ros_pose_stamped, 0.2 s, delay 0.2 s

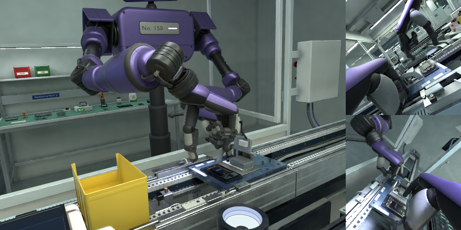R 879 -226 117, -1 3 -100, 1 100 3, 70, tips 26 15 218, 26 148 220, 11 76 130, -17 70 116, -38 68 104. L 778 -57 38, 48 3 -88, -87 -8 -48, 0, tips 37 -77 140, 30 -83 218, 11 -76 130, -17 -70 116, -39 -68 104. Camera 1510 -704 397, -86 47 -19, 49 87 -7
right_pose: {position: {x: 0.8787, y: -0.2260, z: 0.1171}, orientation: {x: -0.003, y: -1.000, z: -0.015, w: 0.003}}
right_gripper: {position: 0.0705}
right_thumb: {thumb_x: 0.0264, thumb_y: 0.0153, thumb_z: 0.2178}
right_index: {index_x: 0.0262, index_y: 0.1477, index_z: 0.2196}
right_middle: {middle_x: 0.0106, middle_y: 0.0762, middle_z: 0.1302}
right_ring: {ring_x: -0.0171, ring_y: 0.0701, ring_z: 0.1159}
right_little: {little_x: -0.0375, little_y: 0.0682, little_z: 0.1043}
left_pose: {position: {x: 0.7784, y: -0.0569, z: 0.0379}, orientation: {x: -0.716, y: 0.652, z: -0.173, w: 0.179}}
left_gripper: {position: 0.0000}
left_thumb: {thumb_x: 0.0368, thumb_y: -0.0769, thumb_z: 0.1404}
left_index: {index_x: 0.0302, index_y: -0.0830, index_z: 0.2177}
left_middle: {middle_x: 0.0107, middle_y: -0.0762, middle_z: 0.1304}
left_ring: {ring_x: -0.0171, ring_y: -0.0700, ring_z: 0.1158}
left_little: {little_x: -0.0389, little_y: -0.0678, little_z: 0.1043}

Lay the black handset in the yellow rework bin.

right_pose: {position: {x: 0.8795, y: -0.2207, z: 0.1105}, orientation: {x: -0.003, y: -1.000, z: -0.015, w: 0.002}}
right_gripper: {position: 0.0480}
right_thumb: {thumb_x: 0.0265, thumb_y: 0.0301, thumb_z: 0.2179}
right_index: {index_x: 0.0264, index_y: 0.1283, index_z: 0.2196}
right_middle: {middle_x: 0.0106, middle_y: 0.0763, middle_z: 0.1303}
right_ring: {ring_x: -0.0172, ring_y: 0.0701, ring_z: 0.1160}
right_little: {little_x: -0.0371, little_y: 0.0682, little_z: 0.1048}
left_pose: {position: {x: 0.7779, y: -0.0549, z: 0.0261}, orientation: {x: -0.717, y: 0.654, z: -0.165, w: 0.177}}
left_thumb: {thumb_x: 0.0367, thumb_y: -0.0771, thumb_z: 0.1403}
left_index: {index_x: 0.0305, index_y: -0.0788, index_z: 0.2162}
left_ring: {ring_x: -0.0171, ring_y: -0.0701, ring_z: 0.1162}
left_little: {little_x: -0.0384, little_y: -0.0679, little_z: 0.1042}
